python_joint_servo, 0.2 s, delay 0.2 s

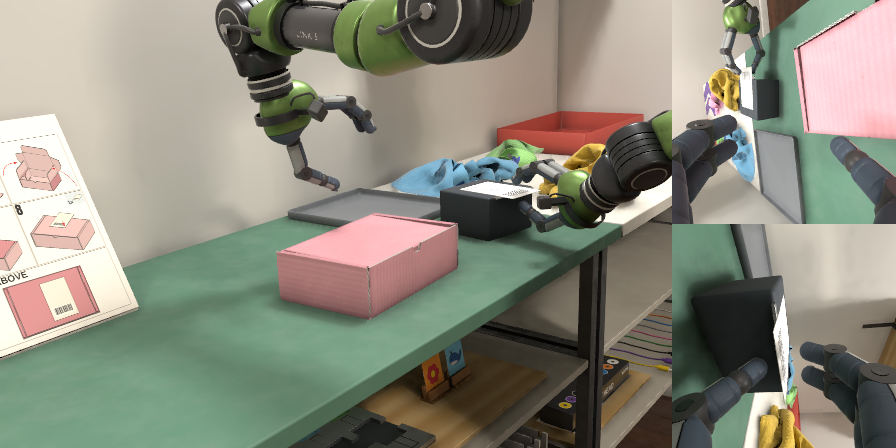R joints -7 -36 97 -53 -32 76, 359 -316 898, 87 -49 -7, 6 -4 100, 28, tips 0 -23 145, 12 22 146, -12 22 147. L joints -17 27 70 12 -99 -100, 544 -54 1003, -37 -69 -62, 29 54 -79, 79, tips 0 49 146, 12 -48 146, -12 -47 147. Torso joints 768. Base. Camera -4 892 1189, 50 -83 -26, -86 -50 -6
right.servo_j([-0.123, -0.634, 1.691, -0.926, -0.555, 1.320])
right.gripper.move(0.028)
right.move_thumb(0.000, -0.023, 0.145)
right.move_index(0.012, 0.022, 0.146)
right.move_middle(-0.012, 0.022, 0.147)
left.servo_j([-0.292, 0.474, 1.218, 0.207, -1.733, -1.743])
left.gripper.move(0.079)
left.move_thumb(0.000, 0.049, 0.146)
left.move_index(0.012, -0.048, 0.146)
left.move_middle(-0.012, -0.047, 0.147)
torso.move(0.768)
base.move(0.000, 0.000, 0.000)

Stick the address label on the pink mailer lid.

right.servo_j([-0.124, -0.635, 1.692, -0.926, -0.556, 1.320])
right.gripper.move(0.013)
right.move_thumb(0.000, -0.016, 0.145)
right.move_index(0.012, 0.013, 0.146)
right.move_middle(-0.012, 0.013, 0.147)
left.gripper.move(0.080)
left.move_middle(-0.012, -0.048, 0.147)
